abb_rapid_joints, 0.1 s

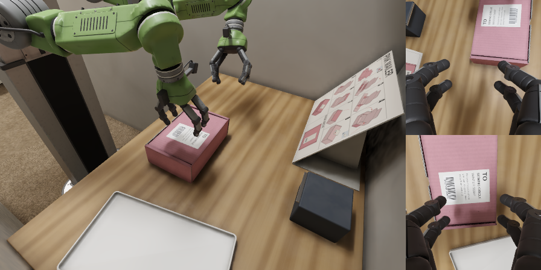R joints -18 2 70 27 45 -112 56, 561 1 954, 7 18 -98, 100 -1 7, 80, tips 18 -48 147, 18 48 147, -18 48 147, -18 -48 147. L joints 22 -3 68 35 77 -118 29, 579 236 984, 25 -54 -80, -97 -15 -20, 72, tips 18 44 147, 18 -43 147, -18 -43 147, -18 43 147. Torso joints 789. Base. Camera 824 -358 1318, -36 64 -68, 86 52 3
T_ROB_R: MoveAbsJ [-18.3,2.3,69.9,26.8,44.9,-111.6,55.8], vmax, fine, tool0;
T_ROB_R: g_MoveTo 80.0;
T_ROB_R: Set_thumb [18.3,-48.0,146.7];
T_ROB_R: Set_index [18.4,48.0,147.2];
T_ROB_R: Set_middle [-18.4,47.6,146.9];
T_ROB_R: Set_ring [-18.4,-47.7,146.7];
T_ROB_L: MoveAbsJ [21.7,-2.5,67.8,34.7,76.7,-118.4,28.7], vmax, fine, tool0;
T_ROB_L: g_MoveTo 71.8;
T_ROB_L: Set_thumb [18.3,44.3,147.0];
T_ROB_L: Set_index [18.4,-43.5,146.8];
T_ROB_L: Set_middle [-18.4,-43.3,147.0];
T_ROB_L: Set_ring [-18.4,43.3,147.0];
Set_torso [789.3];
Set_base [0.0,0.0,0.0];

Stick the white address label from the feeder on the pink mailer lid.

T_ROB_R: MoveAbsJ [-11.4,-6.8,75.2,32.8,51.6,-109.3,49.5], vmax, fine, tool0;
T_ROB_R: g_MoveTo 80.6;
T_ROB_R: Set_thumb [18.3,-47.7,146.7];
T_ROB_R: Set_index [18.4,47.8,147.1];
T_ROB_R: Set_middle [-18.4,47.4,146.8];
T_ROB_R: Set_ring [-18.4,-47.5,146.7];
T_ROB_L: MoveAbsJ [21.7,-2.4,67.7,34.7,76.6,-118.3,28.7], vmax, fine, tool0;
T_ROB_L: g_MoveTo 79.8;
T_ROB_L: Set_thumb [18.3,48.0,146.9];
T_ROB_L: Set_index [18.4,-47.8,146.6];
T_ROB_L: Set_middle [-18.4,-47.9,146.8];
T_ROB_L: Set_ring [-18.4,48.0,146.8];
Set_base [-0.1,0.0,0.0];
